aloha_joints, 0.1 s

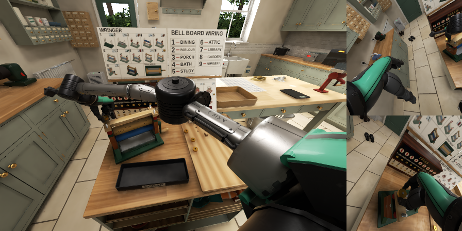R joints 94 -3 -94 48 -123 84 -94, 634 22 233, 1 0 -100, 85 -52 1, 12, tips 15 27 124, 16 65 125, 7 44 67, -10 40 59, -21 40 54. L joints 7 120 24 105 113 -74 26, 420 338 505, 0 0 -100, -100 0 0, 96, tips 15 12 123, 21 -106 124, 4 -106 125, -13 -107 122, -28 -104 102. Torso joints 360. Base. Head -29 35. Camera 90 -43 573, 70 -40 -59, -49 -87 1
[0.126, 2.098, 0.427, 1.826, 1.970, -1.297, 0.451, 1.00, 0.015, 0.012, 0.123, 0.021, -0.106, 0.124, 0.004, -0.106, 0.125, -0.013, -0.107, 0.122, -0.028, -0.104, 0.102, 1.641, -0.056, -1.641, 0.844, -2.140, 1.469, -1.649, 0.13, 0.015, 0.027, 0.124, 0.016, 0.065, 0.125, 0.007, 0.044, 0.067, -0.010, 0.040, 0.059, -0.021, 0.040, 0.054, 0.360, 0.000, 0.000, 0.000, -0.512, 0.609]

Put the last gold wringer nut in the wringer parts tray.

[0.127, 2.097, 0.427, 1.826, 1.970, -1.298, 0.451, 1.00, 0.015, 0.012, 0.123, 0.021, -0.106, 0.124, 0.004, -0.106, 0.125, -0.013, -0.107, 0.122, -0.028, -0.104, 0.102, 1.648, 0.013, -1.636, 0.941, -2.132, 1.406, -1.741, 0.00, 0.016, 0.040, 0.121, 0.017, 0.051, 0.122, 0.007, 0.044, 0.065, -0.010, 0.041, 0.057, -0.021, 0.040, 0.052, 0.360, 0.000, 0.000, 0.000, -0.512, 0.609]
